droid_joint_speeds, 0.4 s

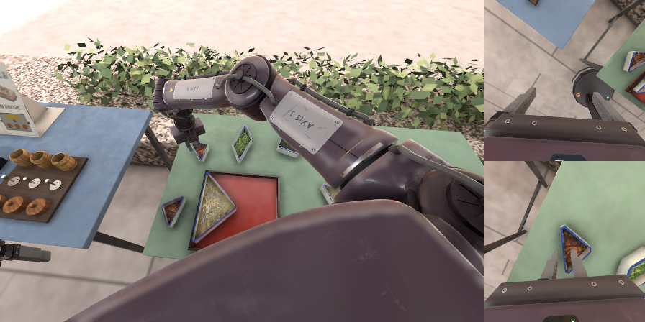R joints 87 -6 -130 39 -60 28 -41, 609 -44 62, 0 0 -100, 9 -100 0, 24. L joints 5 123 -16 130 -61 19 129, 327 394 234, 0 0 -100, 0 -100 0, 110. Torso joints 780. Base. Head -25 58. Camera 115 -28 677, 48 -23 -85, -42 -91 0

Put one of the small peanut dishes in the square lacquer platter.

[-0.26, -0.11, 0.09, -0.39, -0.07, -0.08, -0.23, 0.78, -0.01, -0.01, -0.01, 0.00, 0.01, -0.02, 0.00, 0.00, 0.007, 0.000, 0.000, 0.000, 0.00, 0.00]
